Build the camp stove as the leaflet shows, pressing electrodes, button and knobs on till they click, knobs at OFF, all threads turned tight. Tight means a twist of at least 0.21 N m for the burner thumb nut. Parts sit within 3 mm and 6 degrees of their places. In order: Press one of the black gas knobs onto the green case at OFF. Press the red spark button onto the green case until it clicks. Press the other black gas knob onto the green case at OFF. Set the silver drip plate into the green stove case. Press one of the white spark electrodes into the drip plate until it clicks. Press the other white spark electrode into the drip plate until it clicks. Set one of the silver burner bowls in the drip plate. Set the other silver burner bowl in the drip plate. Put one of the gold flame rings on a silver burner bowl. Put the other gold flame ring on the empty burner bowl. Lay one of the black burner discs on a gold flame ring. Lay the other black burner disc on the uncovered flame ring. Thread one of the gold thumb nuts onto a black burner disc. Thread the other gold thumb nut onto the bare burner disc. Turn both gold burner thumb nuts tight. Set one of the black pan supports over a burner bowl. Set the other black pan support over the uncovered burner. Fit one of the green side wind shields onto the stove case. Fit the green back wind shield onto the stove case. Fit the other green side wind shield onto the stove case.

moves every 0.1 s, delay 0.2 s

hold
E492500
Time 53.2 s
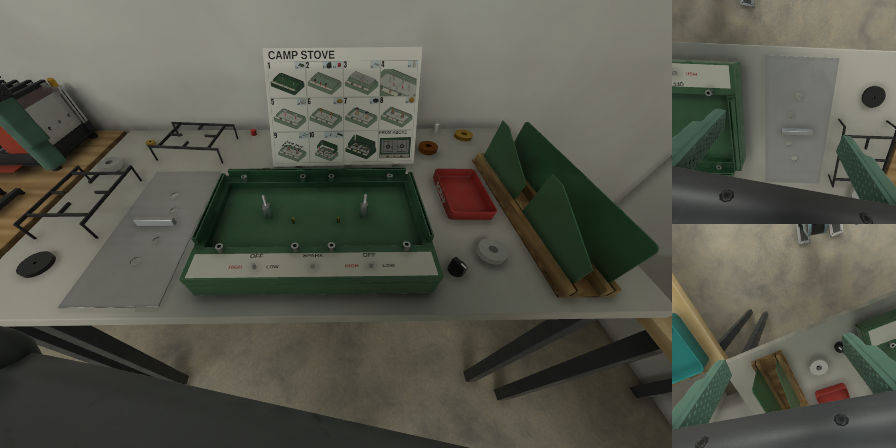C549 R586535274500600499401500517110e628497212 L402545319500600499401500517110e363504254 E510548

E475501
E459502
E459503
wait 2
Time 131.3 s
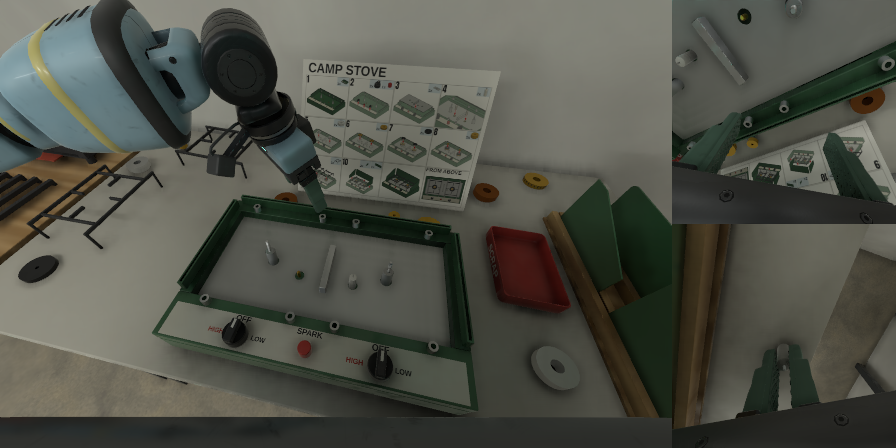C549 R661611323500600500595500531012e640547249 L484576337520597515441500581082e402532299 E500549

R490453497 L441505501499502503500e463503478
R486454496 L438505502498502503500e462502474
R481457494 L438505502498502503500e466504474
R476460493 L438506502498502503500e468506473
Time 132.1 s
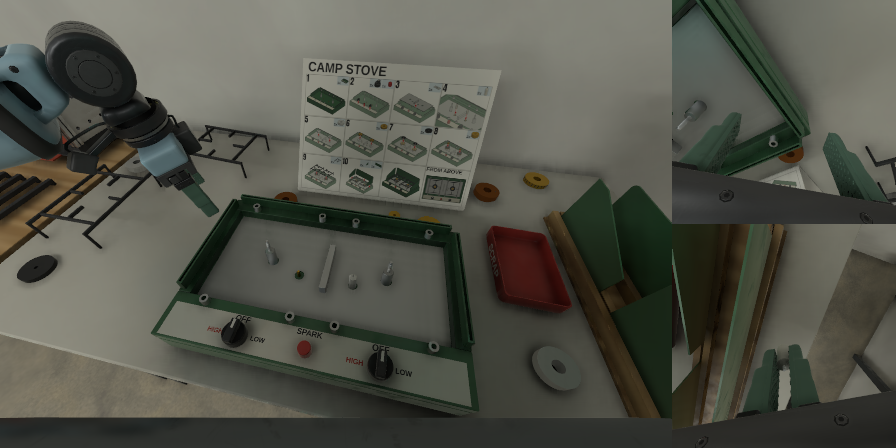C549 R648576319501600500594499533012e642540245 L437579338513599509446500584082e374536279 E500549

R441492483499491501500 L437506502498502504500
R440498483499492501500 L437505502499502504500
R440501484500492501500 L438505502499502503500
R438503485500492501500 L438505502498502503500e492499487
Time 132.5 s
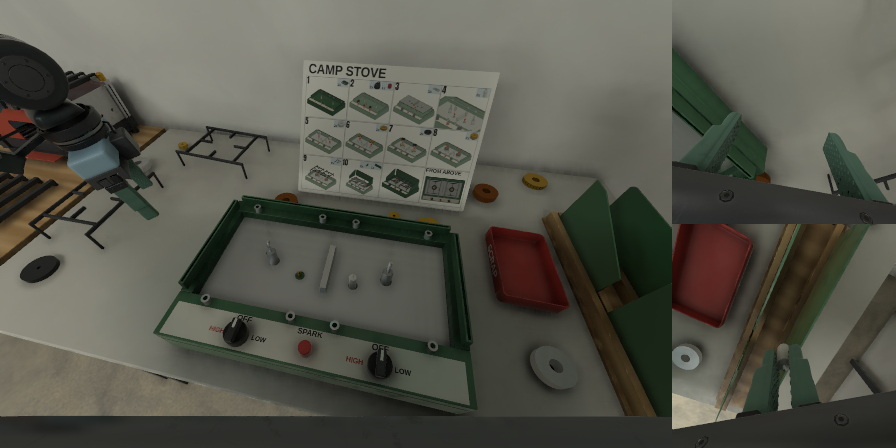C549 R625569312501600500589499545012e642539242 L409582339509599506449499586082e366538269 E500549

R437504487500492501500 L437505502498502504500
R437504490499492501500e492495527 L437505503499502504500
R437504492499492501500 L438505502499502503500
R437504493500492500500 L440506502498502503500
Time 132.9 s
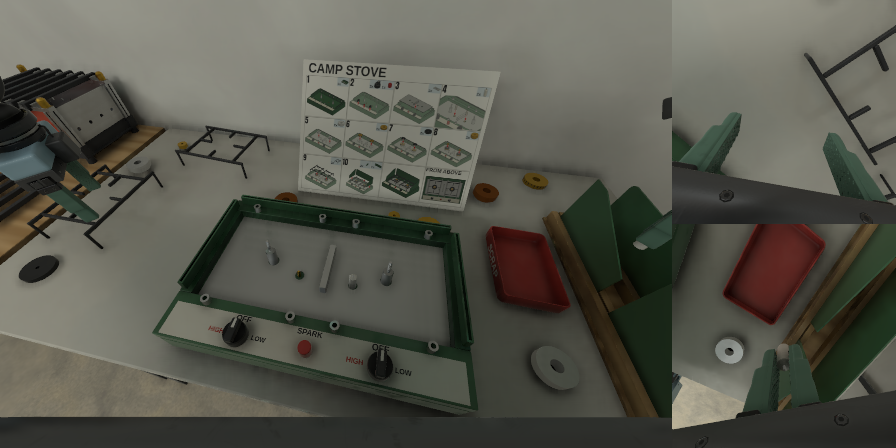C549 R599569305501600501583499555012e641538247 L382584340505600503452500588082e362538263 E500549

R436504495500491501500 L448505502498502503500
R437504498500492501500e472492547 L463503502499502503500
R437504500500492501500e466490548 L478502501
R437503501500492500500e459490549 L491500501
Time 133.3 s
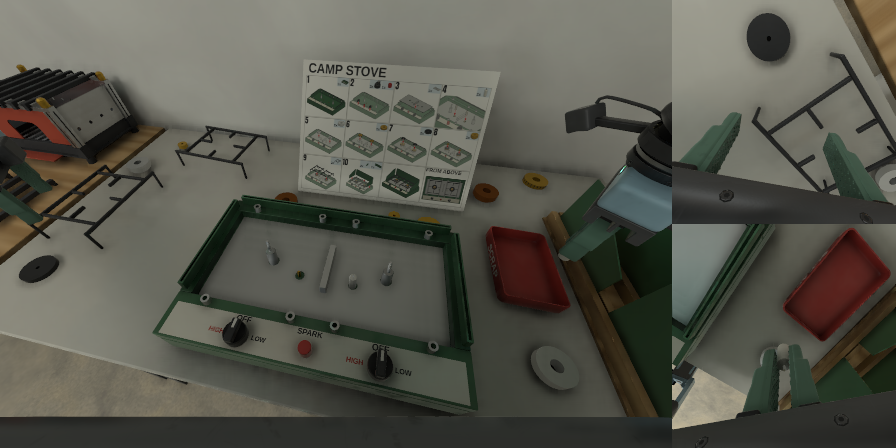C549 R571570302501600500576499565012e634536264 L357586340502600500454501589082e362539263 E500549

R437503503500492500500 L498500501
R438504505500492501500
R438503507500493501500
R439503509500493500500
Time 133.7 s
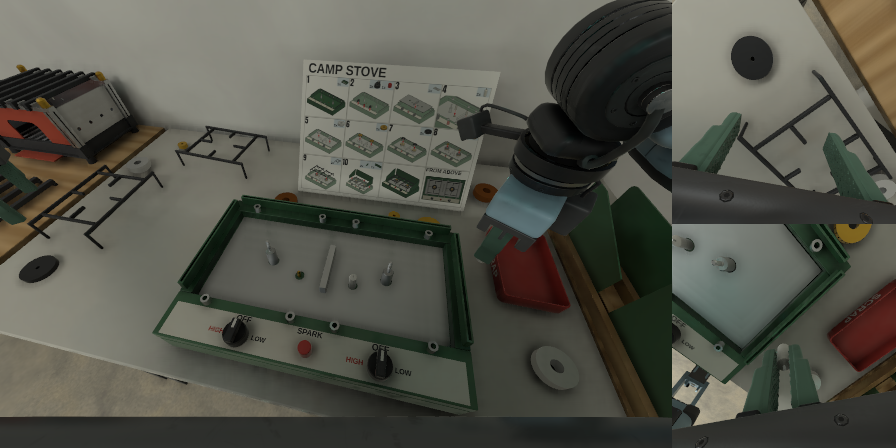C549 R544572302501600500567499574012e616532285 L351587340500600500455500589082e363539264 E500549

R439503509500492500500e444494527
R438504509500492500500
R440507510501491501500
R441513510501490501500
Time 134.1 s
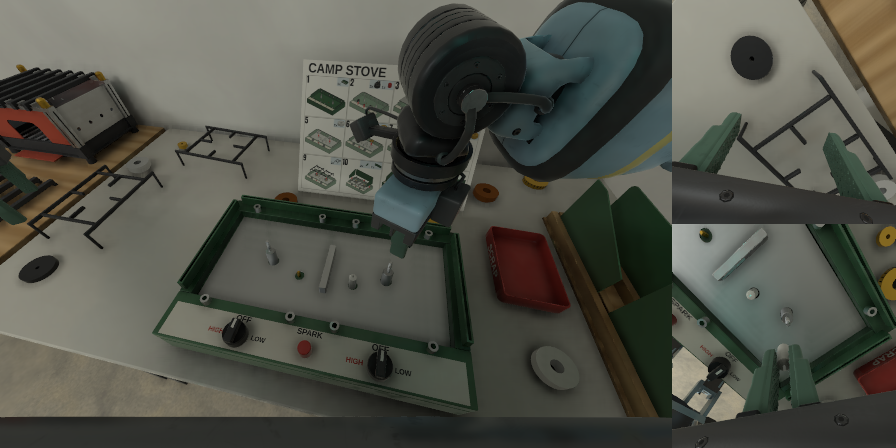C549 R517573306501600499558500581012e592530300 L351587340500600500455500589082e363539264 E500549

R446521510501492500500
R452532509501495500500
R466536506500497501500
R484532504
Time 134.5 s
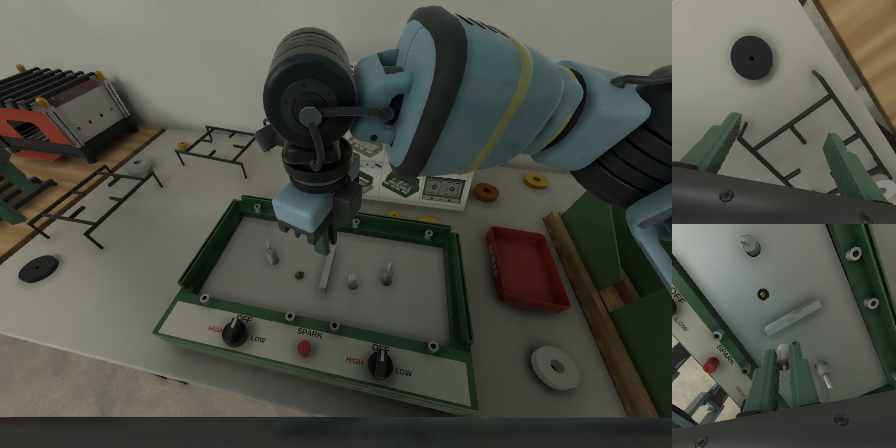C549 R491578309501600500548500588012e567532305 L351587340500600500455500589082e363539264 E500549

R496521503
R500510501
hold
hold
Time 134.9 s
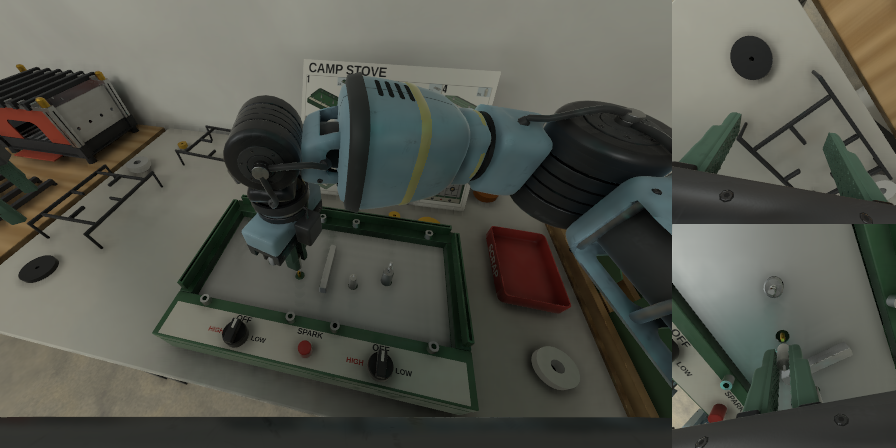C549 R482591311500600500545500589012e558539306 L351587340500600500455500589082e363539264 E500549

R500503501
R499508501
R499511501
R499511501
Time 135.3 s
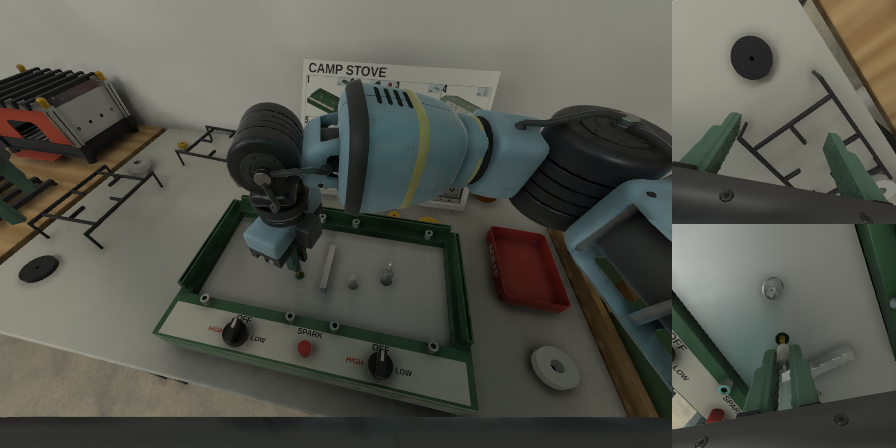C549 R482593311500600500545500589012e558539306 L351587340500600500455500589082e363539264 E500549

R500507500
hold
hold
hold
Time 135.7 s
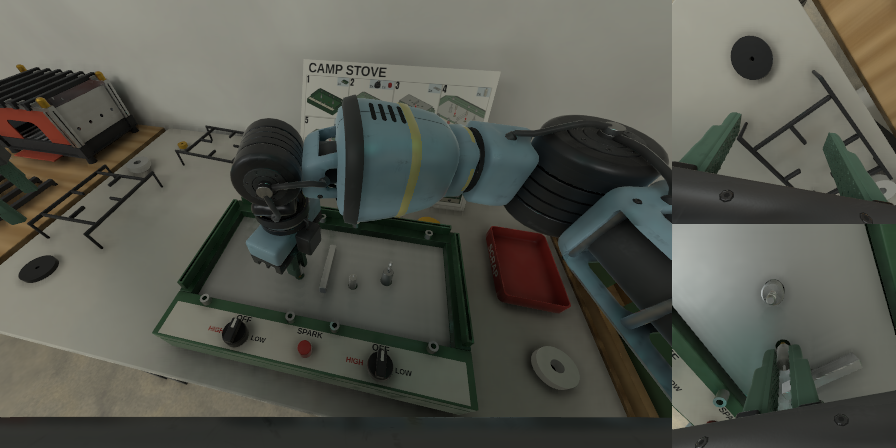C549 R481597311500600500545500589012e558542306 L351587340500600500455500589082e363539264 E500549

R500505501
R500510501
R500511501 L500500500
R500510501
R501510501
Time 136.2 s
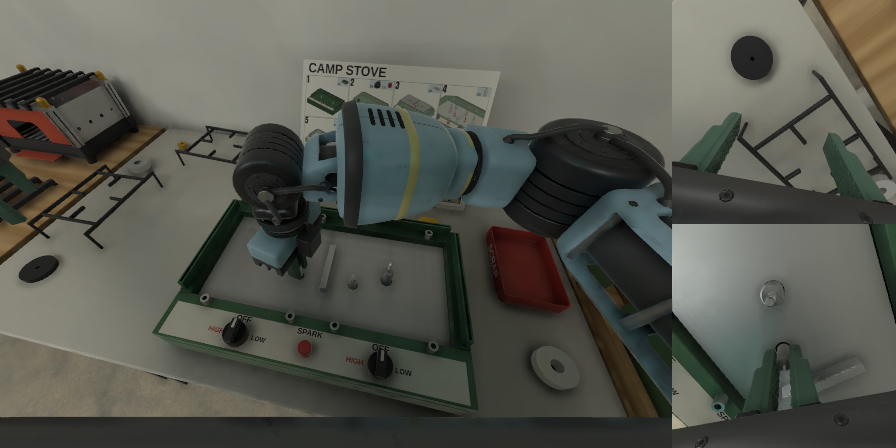C549 R481599311500600500545500589012e558543306 L351587340500600500455500589082e363539264 E500549

R501513501
R501514501
hold
hold
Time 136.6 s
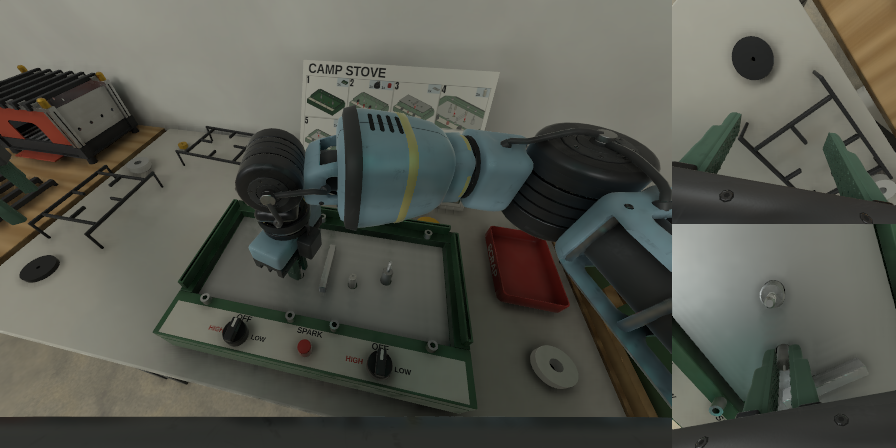C549 R481600312500600500545500589012e558544307 L351587341500600500455500589082e363539265 E500549

R501507501
R500501501
R500498501
R500496501
hold
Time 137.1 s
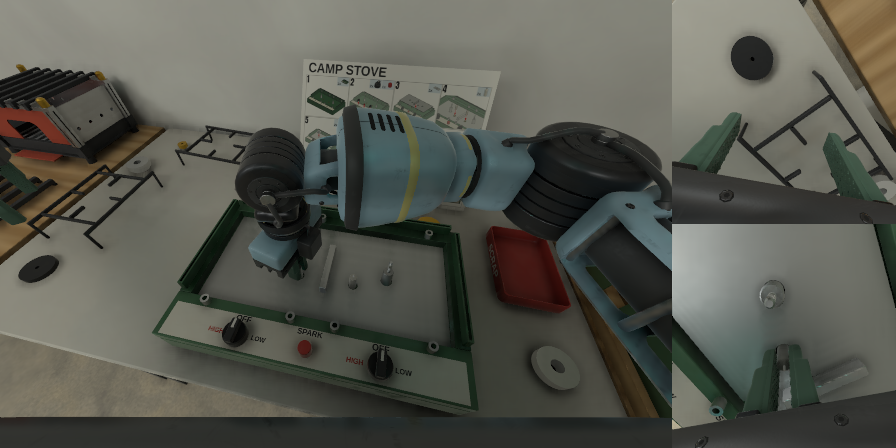C549 R481599311500600499545501589012e558543306 L351587340500600500455500589082e363539264 E500549

hold
R500496501501500500540
R500496501501500500540
R500498500501500499540
R500500499500500499540
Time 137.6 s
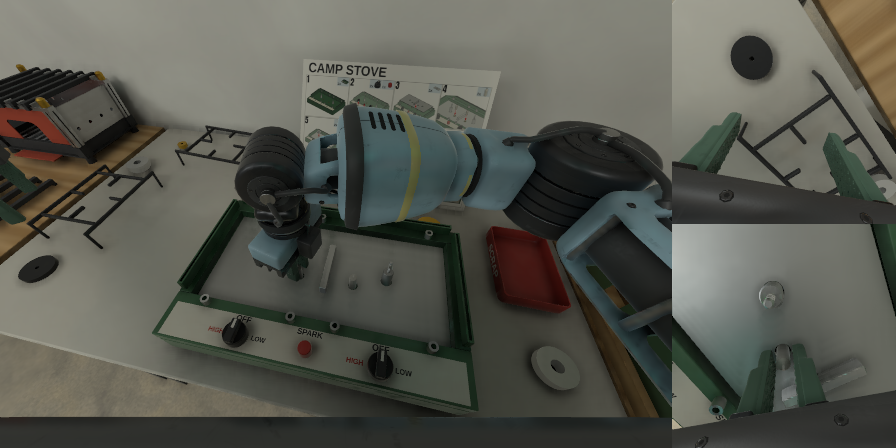C549 R481599311500600500546500589026e558543306 L351586340500600500455500589082e363539264 E500549

R500500500500500500535
hold
hold
hold
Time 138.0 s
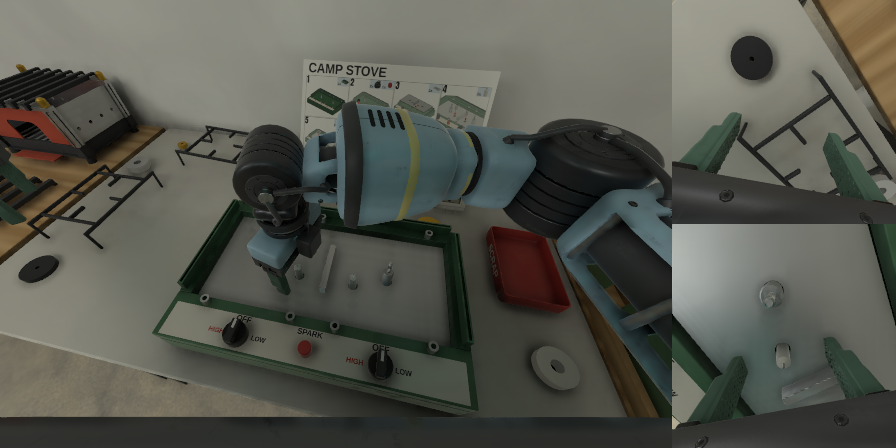C549 R481598311500600500546500589082e558543306 L351587340500600500455500589082e363539264 E500549

R500499500
R500488500
R501475499
R508464499
R518461499
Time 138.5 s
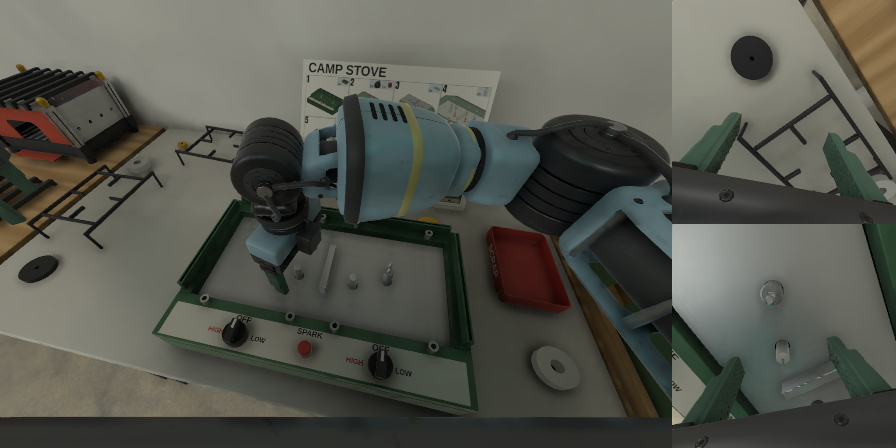C549 R481595311500600500545500589082e558542306 L351587340500600500455500589082e363539264 E500549

R533466500499498500500
R547476500499495499500e545485495
R556486500500494499500e553492492
R560491500500494500500
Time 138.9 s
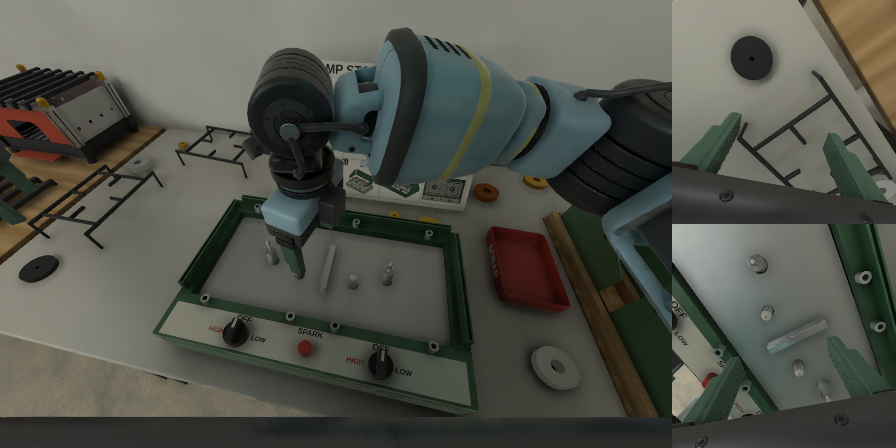C549 R492580311500600500543500590082e566534306 L351587340500600500455500589082e363539264 E500549

R562496499499494500500
R563496500499494500500
R562497500499494499500
R562496500500494499500
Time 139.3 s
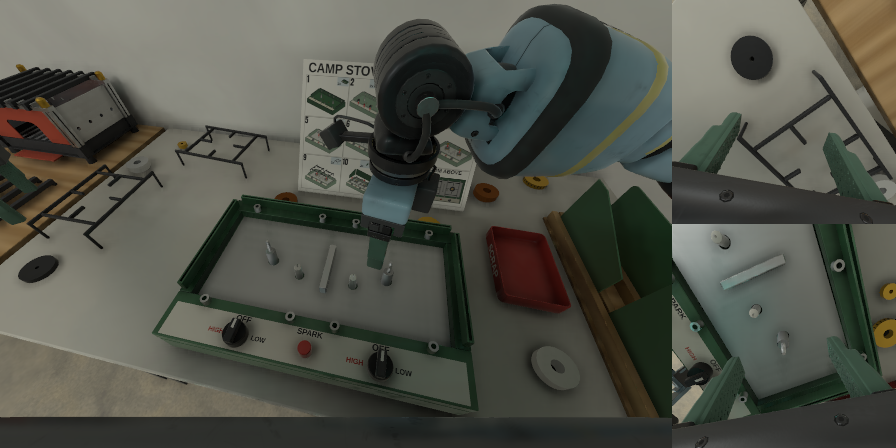C549 R518576311500600501535499594082e590533300 L351586340500600500455500589082e363539264 E500549

R562496500500494499500
R562497499499494500500e547502461
R561497500499495500500
R562496500500495499500
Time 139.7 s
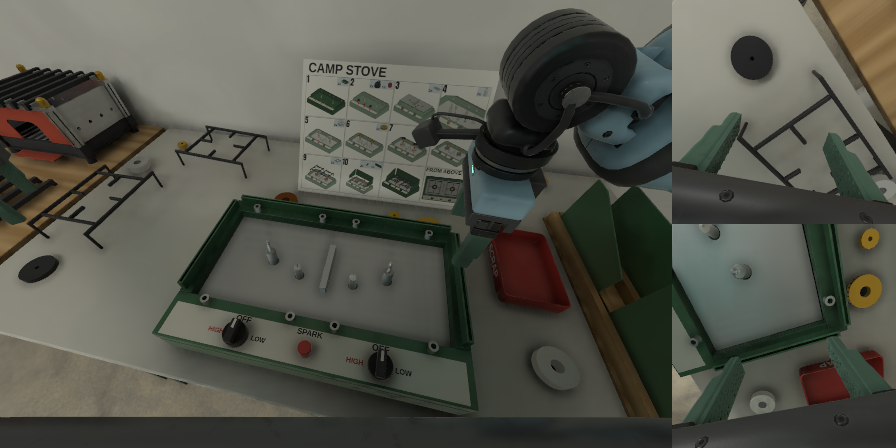C549 R546574311500600501526499597082e614535287 L351586340500600500455500589082e363539264 E500549

R562496500500494499500
R562497500499494500500
R562497500499494500500
R562496500500494499500
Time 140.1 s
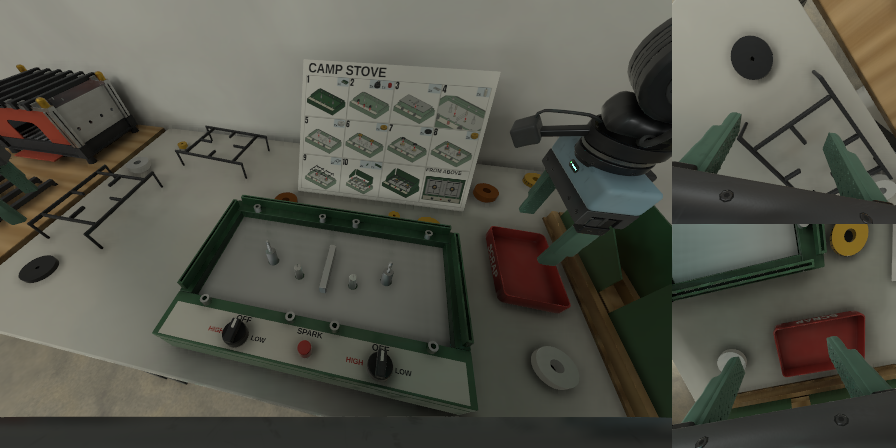C549 R573573311500600501518499598082e631537269 L351587340500600500455500589082e363539264 E500549

R561496500500494499500
R557497499500495500500
R545498500500496500500
R531498500500497499500
